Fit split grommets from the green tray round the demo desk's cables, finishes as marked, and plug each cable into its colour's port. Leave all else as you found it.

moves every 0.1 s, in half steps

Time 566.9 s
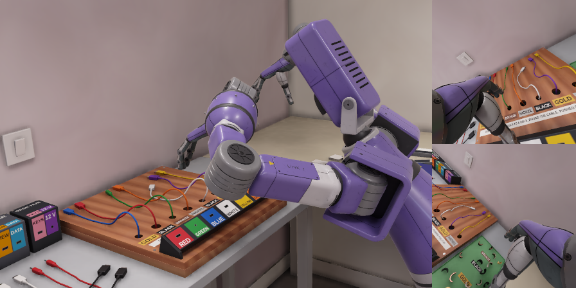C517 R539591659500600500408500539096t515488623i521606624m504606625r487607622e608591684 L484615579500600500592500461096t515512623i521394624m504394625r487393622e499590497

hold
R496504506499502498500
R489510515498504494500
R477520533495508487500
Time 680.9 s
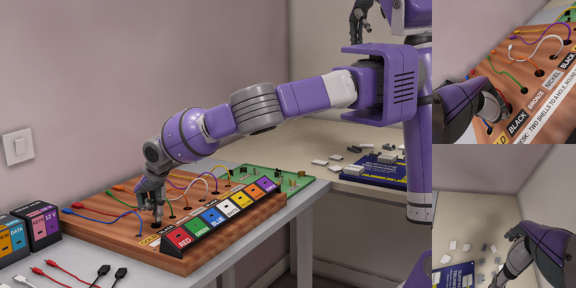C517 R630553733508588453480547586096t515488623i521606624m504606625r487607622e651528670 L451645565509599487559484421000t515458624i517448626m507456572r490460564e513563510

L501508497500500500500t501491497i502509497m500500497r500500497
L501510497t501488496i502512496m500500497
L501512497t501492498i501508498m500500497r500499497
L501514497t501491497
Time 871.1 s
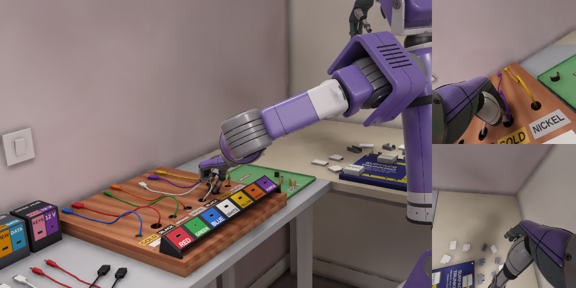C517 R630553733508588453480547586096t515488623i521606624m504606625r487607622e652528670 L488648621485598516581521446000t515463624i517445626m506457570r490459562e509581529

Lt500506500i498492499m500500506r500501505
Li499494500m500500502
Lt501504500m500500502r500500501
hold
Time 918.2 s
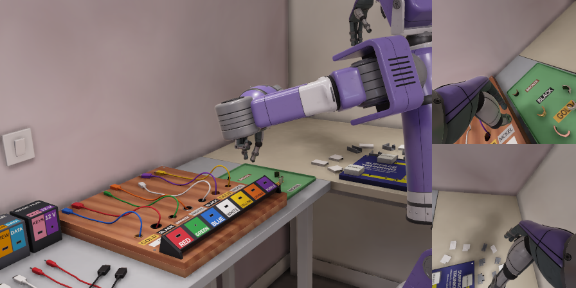C517 R630553733508588453480547586096t515488623i521606624m504606625r487607622e652528670 L520632640492600498575505434004t515467625i516439625m507457574r490460566e506578554

L552562541514452498500e529558585
L541566531512466504500e530550568
L535558527511474506500e532540556
L527548519509482507500e528534541
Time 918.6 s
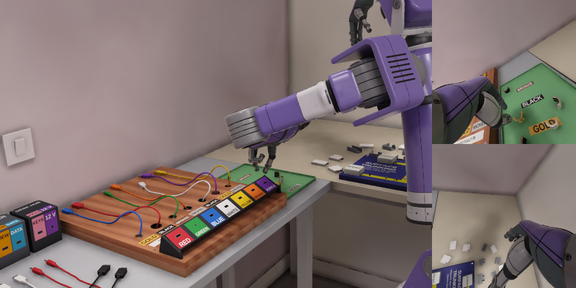C517 R630553733508588453480547586096t515488623i521606624m504606625r487607622e652528670 L528645647489599505588511455004t515467625i516439625m507457574r490460566e512589570

L518532512506488504500
L511518506503494503500
hold
L500500500500500500500
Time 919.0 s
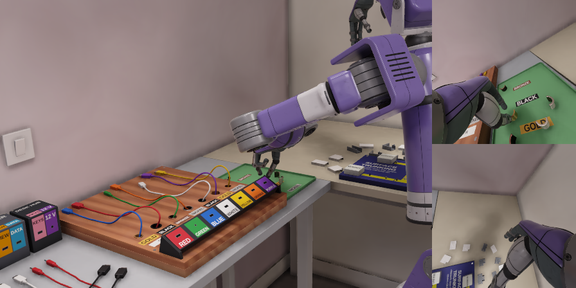C517 R630553733508588453480547586096t515488623i521606624m504606625r487607622e652528670 L530648648487599506590514459004t515467625i516439625m507457574r490460566e515592574

hold
hold
L500504500
L498508501
L498514501
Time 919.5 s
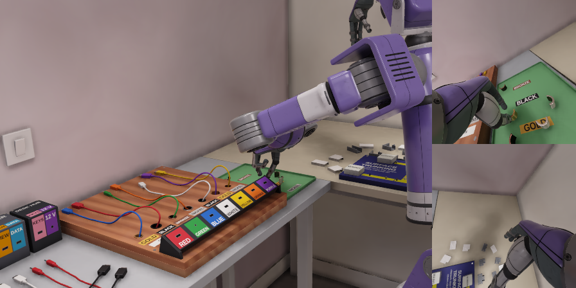C517 R630553733508588453480547586096t515488623i521606624m504606625r487607622e652528670 L530649648487599506590514459004t515467625i516439625m507457574r490460566e515593573

L500522500
L500526500
L500524500
L498518501
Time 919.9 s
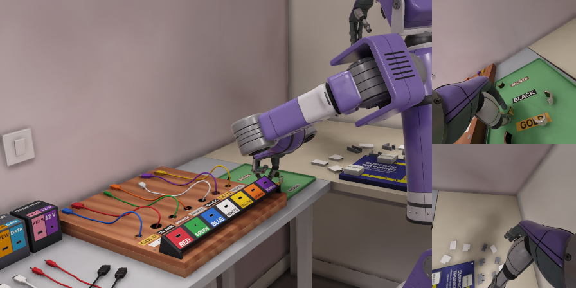C517 R630553733508588453480547586096t515488623i521606624m504606625r487607622e652528670 L530654648487599506590514459004t515467625i516439625m507457574r490460566e516595573

L499512498
L499506498
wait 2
Lt500499500i500499500
Lt500494500i500504501
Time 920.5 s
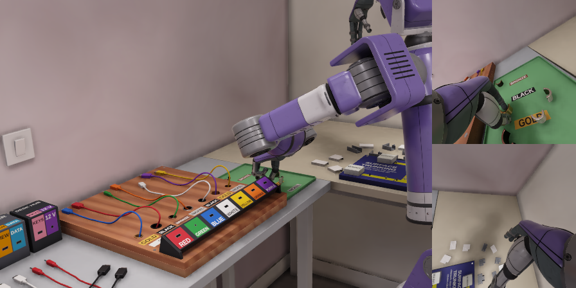C517 R630553733508588453480547586096t515488623i521606624m504606625r487607622e652528670 L530655648487599506590514458004t515467625i516439625m507457574r490460566e517596573

hold
Lt500494500i500506500
Lt500495500i501508499
Lt500497499i501505499
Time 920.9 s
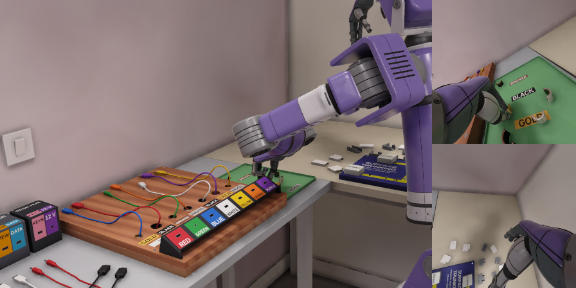C517 R630553733508588453480547586096t515488623i521606624m504606625r487607622e652528670 L530655648487599506590514459000t515460625i516445626m507457574r490460566e517595573

Lt501494497i502508497m500500498r500499498
Lt501493497i501506497m500500497r500500497
Lt501492498i501507498m500500497r500500497
Lt501493498m500500497r500500497
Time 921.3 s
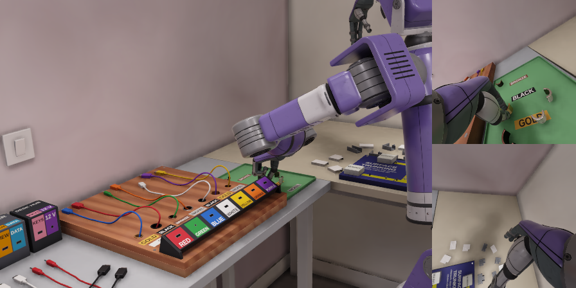C517 R630553733508588453480547586096t515488623i521606624m504606625r487607622e652528670 L530655648487599506590514459000t515459624i517446626m507456571r490460563e516595573

Lm500500497r500500497
hold
Lm500500497r500499498
L500498500
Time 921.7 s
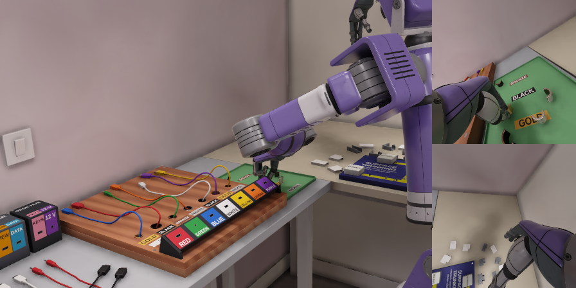C517 R630553733508588453480547586096t515488623i521606624m504606625r487607622e652528670 L530655648487599506590514459000t515459624i517447626m507456567r490459560e516595573

L500492500
L500482500
L500474500
L492456492497500497500e484474493
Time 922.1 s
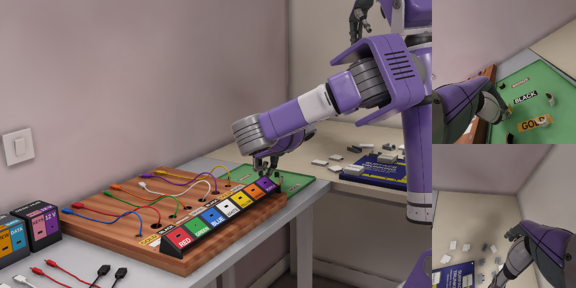C517 R630553733508588453480547586096t515488623i521606624m504606625r487607622e652528670 L530651648488599506590514458000t515460624i517447626m507456566r490459559e516594573

L479432481495502493500e471456477
L465414467495508489500e460444451
L452408453494512485500e459436426
L437418437494516490500e463436400
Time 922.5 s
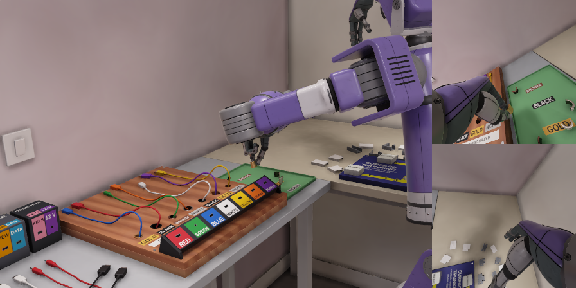C517 R630553733508588453480547586096t515488623i521606624m504606625r487607622e652528670 L521632639496600503588505452000t515460624i517447626m507456566r490459559e508583563

L425436423497520497500e472438375
L418466412502524504500e488446356
L412486408506528508500
L418498411508528508500
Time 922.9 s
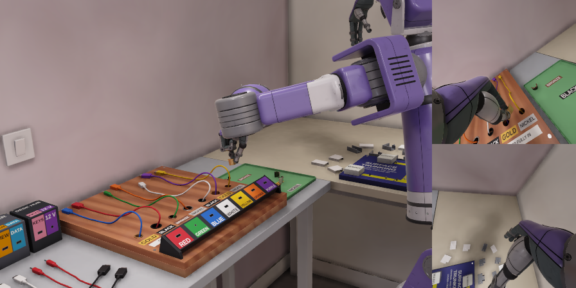C517 R630553733508588453480547586096t515488623i521606624m504606625r487607622e652527670 L503626621493600505577509437000t515460624i517447626m507456566r490459559e505571533

L425500418508524508500
L441500436508520508500
L462502460504512505500
L480500478503506501500
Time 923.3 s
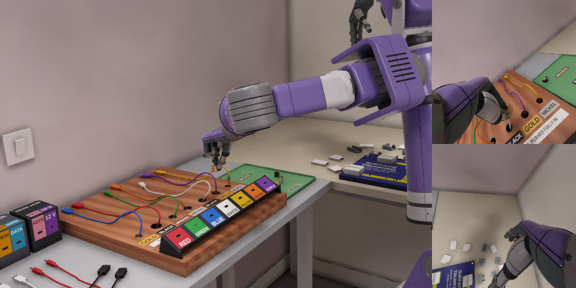C517 R630553733508588453480547586096t515488623i521606624m504606625r487607622e652528670 L492626609490599510568515428000t515459624i517447626m507456566r490459559e511563513

L492500492
L497500499500500500500
hold
hold
L502502504503500501500
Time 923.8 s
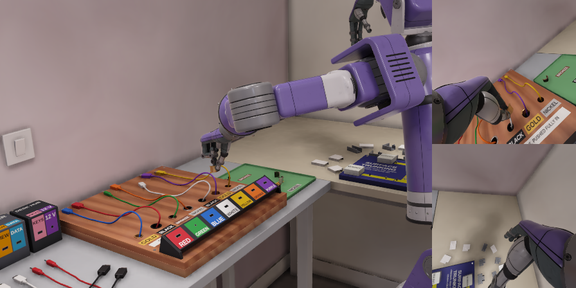C517 R630553733508588453480547586096t515488623i521606624m504606625r487607622e652527670 L491626609490599511568515428000t515459624i517447626m507456566r490459559e512562512

L502508506503502501500
L501516513505504502500
L500522522512504504500
L503534527515504505500
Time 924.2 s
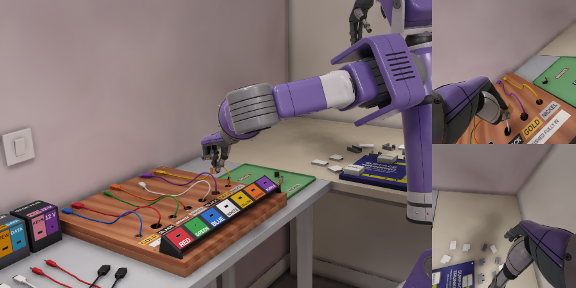C517 R630553733508588453480547586096t515488623i521606624m504606625r487607622e652527670 L492629612489598516566520427000t515459624i517447626m507456566r490459559e511564514

L504544524513506505500t502494499m500499500
L503552518510504504500
L501554508
L499552503499500498500
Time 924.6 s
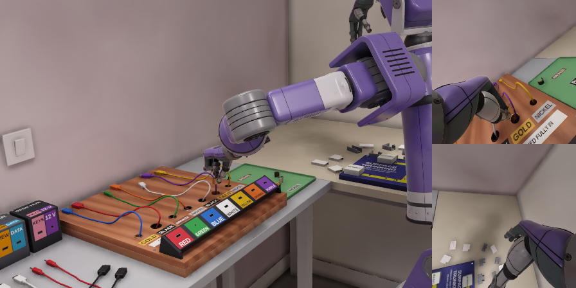C517 R630553733508588453480547586096t515488623i521606624m504606625r487607622e652527670 L492640616487596523563526427000t516460625i517447626m507456566r490459559e510569518

L498538501495500493500
L498526501494500490500
L497512503494500490500
L497502503495500493500t500493498
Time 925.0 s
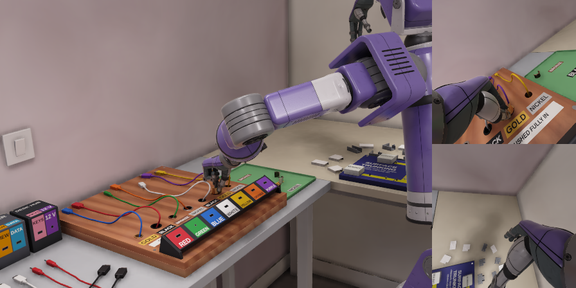C517 R630553733508588453480547586096t515488623i521606624m504606625r487607622e652527670 L492646616493598520565520426000t516460625i517447626m507456566r490459559e509571520

hold
hold
hold
L501500502496498500500
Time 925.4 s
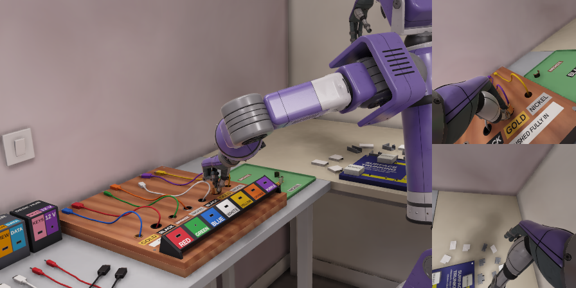C517 R630553733508588453480547586096t515488623i521606624m504606625r487607622e652527670 L492646616494598518565518426000t515460625i517447626m507456566r490459559e509571521

L499502503491496499500
L499502503493496499500
hold
L500502500
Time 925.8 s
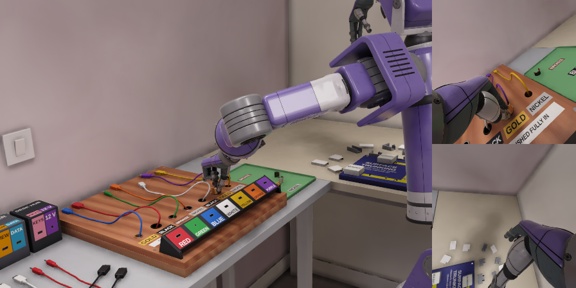C517 R630553733508588453480547586096t515488623i521606624m504606625r487607622e652527670 L492646616494599514567514427000t515460625i517447626m507456566r490459559e508571522

L499502503501500497500
L498502501502500495500
L496500500505500496500
L497502499506500498500
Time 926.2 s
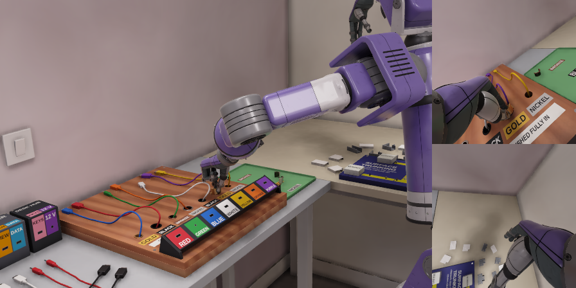C517 R630553733508588453480547586096t515488623i521606624m504606625r487607622e652527670 L491647617497599516567514427000t515460625i517447626m507456566r490459559e508571522

L498502496504500498500
L498502496504500500500
L499502498505500502500
L500504500504500505500
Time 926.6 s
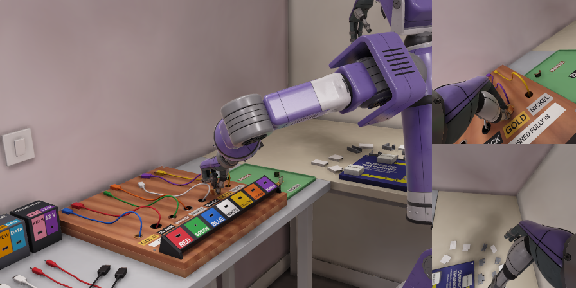C517 R630553733508588453480547586096t515488623i521606624m504606625r487607622e652527670 L491647616497598519567517428000t515460625i517447626m507456566r490459559e509571521

L501504502
L503504503493500505500
L502502506485500506500
L502502506481500501500
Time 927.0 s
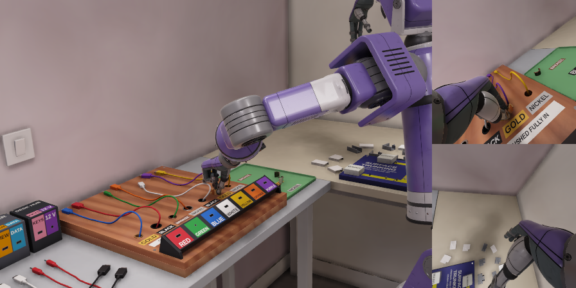C517 R630553733508588453480547586096t515488623i521606624m504606625r487607622e652527670 L492648617492599513566515427000t515460625i517447626m507456566r490459559e508572524

L500502504475502493500e489496531
L498502505473502487500
L498502505472500484500
L498506505470500480500
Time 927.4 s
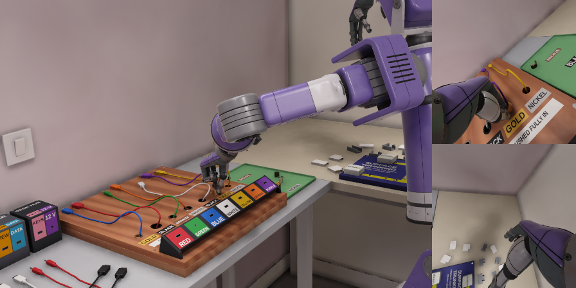C517 R630553733508588453480547586096t515488623i521606624m504606625r487607622e652528670 L491648617500600496566496425000t515460625i517447626m507456566r490459559e506572530

L498506505473500481500
L499504503484500487500
hold
hold
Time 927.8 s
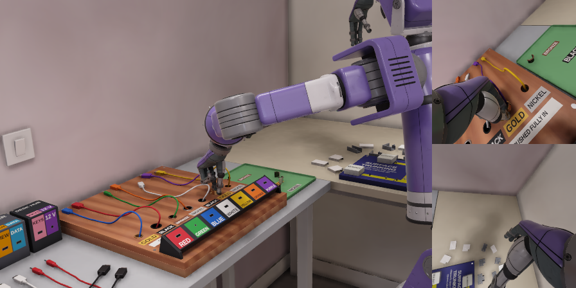C517 R630553733508588453480547586096t515488623i521606624m504606625r487607622e652528670 L491648617510598483565481427000t514460625i517447626m507456566r490459559e505572535

Lt501492497
Lt501496498i500504498m500501502r500500501
Lt501502499i500498499m500501505r500501504
Lt500506500i499493500m499501507r500501506
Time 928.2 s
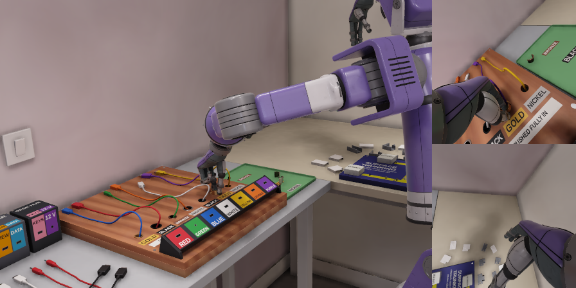C517 R630553733508588453480547586096t515488623i521606624m504606625r487607622e652528670 L491649617510598483565481427000t515462624i516445625m507457570r490459562e505572535

Lt500506500i499493500r500501505
Lt500505500i499494500m500500502r500500503
Li500498500m500500501
Li500499500
hold
L500498500
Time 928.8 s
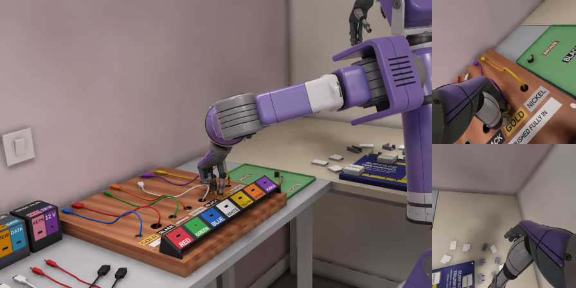C517 R630553733508588453480547586096t515488623i521606624m504606625r487607622e652528670 L492649617510598483565481427005t515468624i516440625m506457574r490460566e505572535

hold
L503496501
L503496501
L500494500
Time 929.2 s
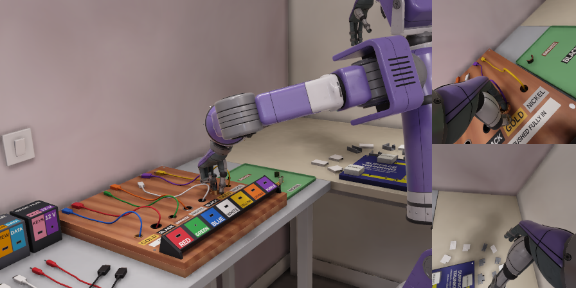C517 R630553733508588453480547586096t515488623i521606624m504606625r487607622e652528670 L492648617510598483565481427005t515468624i516439625m506457574r490460566e505572535

L500492500
L500484500
L500478500
L504478494
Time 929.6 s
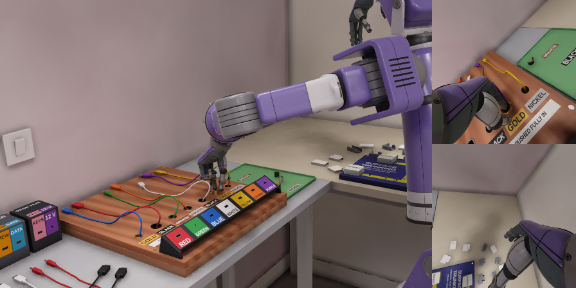C517 R630553733508588453480547586096t515488623i521606624m504606625r487607622e652528670 L492645617510598483565481427005t515468624i516439625m506457574r490460566e505571534

L508482488
L508488488
L506496493
L502500495
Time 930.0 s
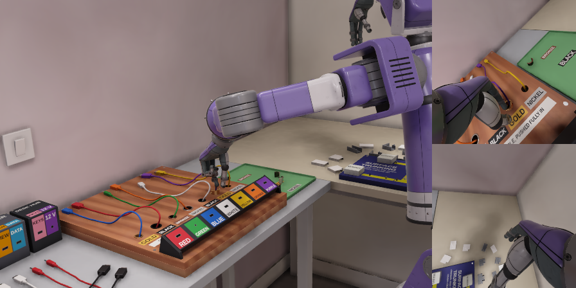C517 R630553733508588453480547586096t515488623i521606624m504606625r487607622e652528670 L493642615510598483565481427005t515468624i516439625m506457574r490460566e505570532

hold
hold
hold
L499502503500502500500t500495500i500504500
L497502503502506499500
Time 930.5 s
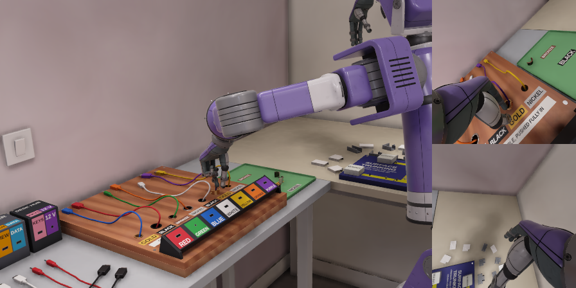C517 R630553733508588453480547586096t515488623i521606624m504606625r487607622e652528670 L493642615510598483563481425000t515464624i516442625m506457574r490460566e505570531

L494504507504512498500t500495500i500505500
L490506508506516500500t500495500i500505500
L491508510506518500500t500495500i500505500
L492510508506516500500t500495500i501505500
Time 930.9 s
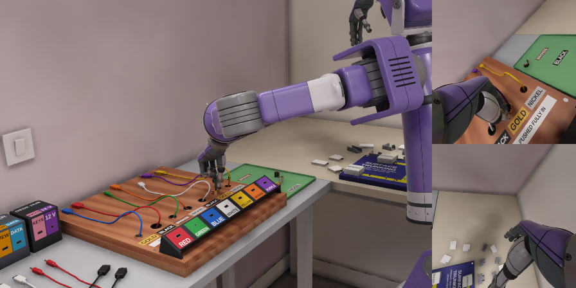C517 R630553733508588453480547586096t515488623i521606624m504606625r487607622e652528670 L492644617509599486555483418000t515460625i516446626m506457574r490460566e506570531

L495510504504510498500t501496499i501505499
L498510501t501491497i502510497m500500498r500500498
L499508503t501492497i501508497m500500497r500500497
L499506503t500494499i500504499m500500497r500500497
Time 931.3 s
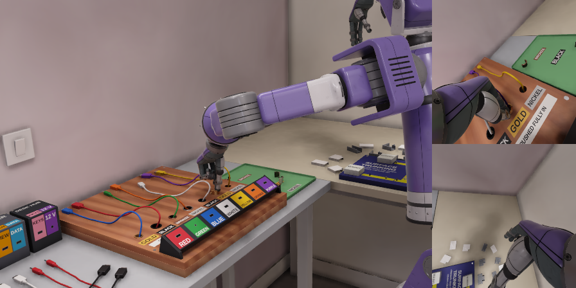C517 R630553733508588453480547586096t515488623i521606624m504606625r487607622e652528670 L491646617509599487552484416000t515460625i517450625m506457572r490459564e506571532

L501506502t500496499i500501500m500500497r500500498
L500510500t500496499i500499500m500500499r499500500
L501512497t502487496i502510497
L501510497t502484494i503515494m500499498r500499498
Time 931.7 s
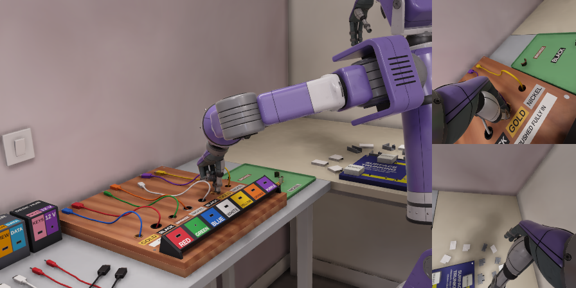C517 R630553733508588453480547586096t515488623i521606624m504606625r487607622e652528670 L491648617509599486552484416000t515458625i517448626m506457570r489459563e506571532

L500510500m500500497
L500510500t501489497i500511496m500500497r500500497
L502508499i499511496m500500497r500499497
Lt501488496i500512495
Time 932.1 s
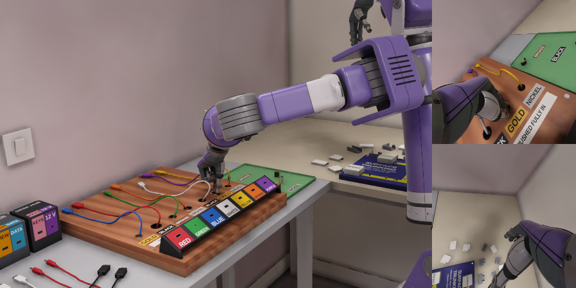C517 R630553733508588453480547586096t515488623i521606624m504606625r487607622e652528670 L491649617509599487552484416000t514458625i517448626m506456566r490458559e506572532

Lt502491497i501510496
Lm500500501r500500501
hold
Lr500501501
Li502510497m500500501r500501501
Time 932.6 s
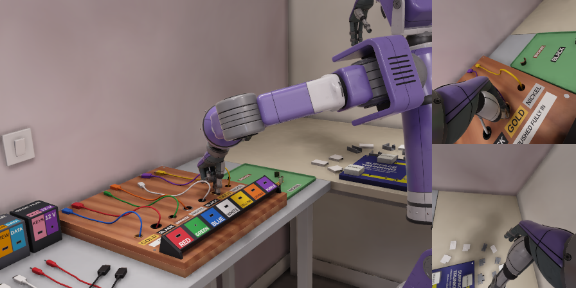C517 R630553733508588453480547586096t515488623i521606624m504606625r487607622e652528670 L491649617509599487552484416000t514458625i517448626m506456567r490459560e506572532

L499502498t502495498i501506498m500500502r500501502
L499498498t502503499i500498499m500500505r500501504
L500492500t501508500i499492500m500500506r500501506
L502484499t501507499i499490500m500500505
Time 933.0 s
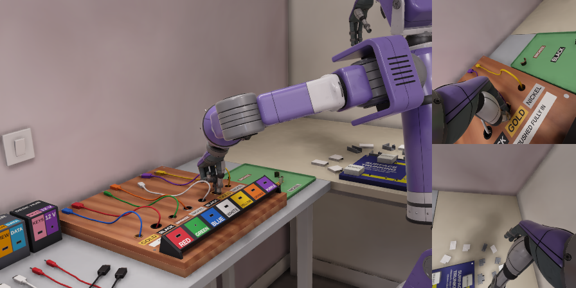C517 R630553733508588453480547586096t515488623i521606624m504606625r487607622e652528670 L491648617509599486552484416000t515463624i516445626m506456573r490460565e506572532

L502486495497500499500t500505500
L504492490495500498500i499496500
L506498489495500498500
L505502491495500498500
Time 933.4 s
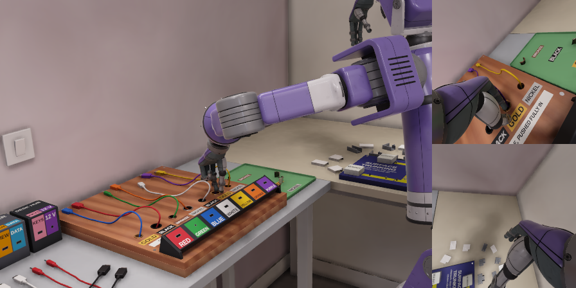C517 R630553733508588453480547586096t515488623i521606624m504606625r487607622e652527670 L493646615510598483552481417004t515467624i515439626m506456574r490460566e506571531

L504508494497500497500
L502514499
L500516500
L499516498
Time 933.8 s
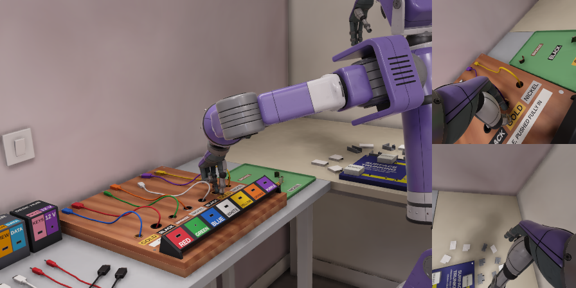C517 R630553733508588453480547586096t515488623i521606624m504606625r487607622e652527670 L493648615511598483552480417003t515467624i516442625m506456574r490460566e506571531

L501520497
L502524495i499496501
L504524494i499494502
L506524493i499492502
Li498490503
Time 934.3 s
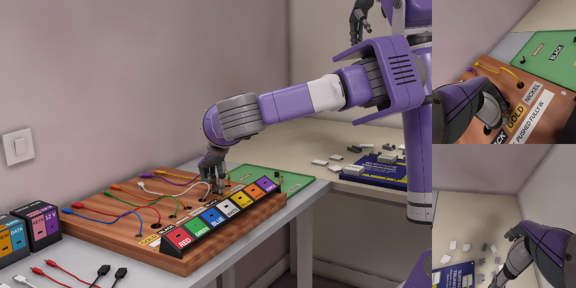C517 R630553733508588453480547586096t515488623i521606624m504606625r487607622e652528670 L492648616510598484552481417001t515467624i516445623m506456574r490460566e506572532

L507524491i498489503
Li498487503
Li498486504
Li498485504
L506520493
L506516493i497484504
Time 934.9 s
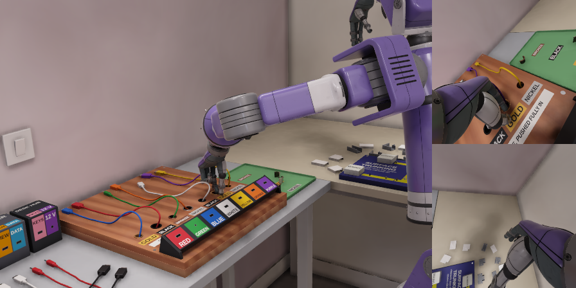C517 R630553733508588453480547586096t515488623i521606624m504606625r487607622e652528670 L492648615510598484552481417002t515467624i516444624m506456574r490460566e506572532

L506506493i497483504
L504496494i497483503
L505488502i498484502
L505478513500500500500i500502499e497488508
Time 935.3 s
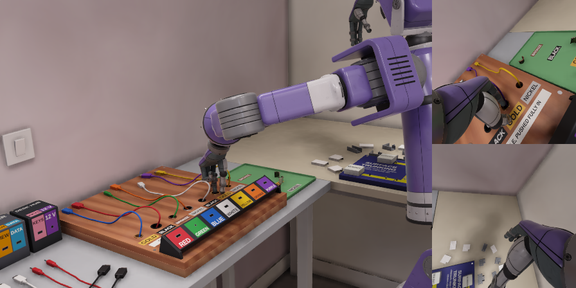C517 R629553733508588453480547586096t515488623i521606624m504606625r487607622e652528670 L493646615511598483552479417011t515467624i514427627m506456574r490460566e506571531

L502484525509500505500i501510499
L493494535517500510500i501511498
L486502538521500513500i501508498
L478500535524500516500i501504499
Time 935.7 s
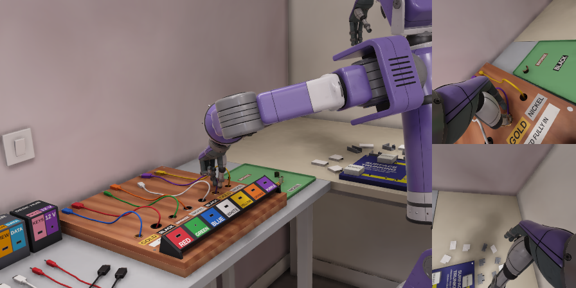C517 R630553733508588453480547586096t515488623i521606624m504606625r487607622e652527670 L491644623503600495553494415004t515467624i516440625m506456574r490460566e505571533

L481502521529500518500
L486504502529500518500i500499500
L491508493529500518500
L492510492526500515500
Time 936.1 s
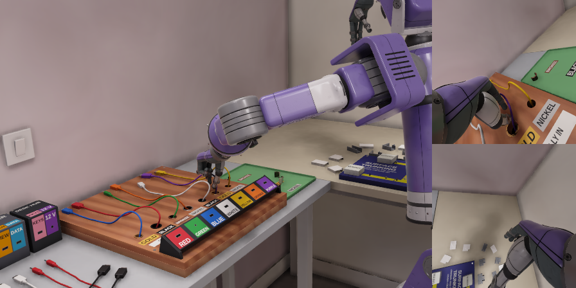C517 R630553733508588453480547586096t515488623i521606624m504606625r487607622e652527670 L488645625490598516552519417004t515467624i516440625m506456574r490460566e507573528

L496514495515500509500
L497516499506500504500
L498516501
L499518498
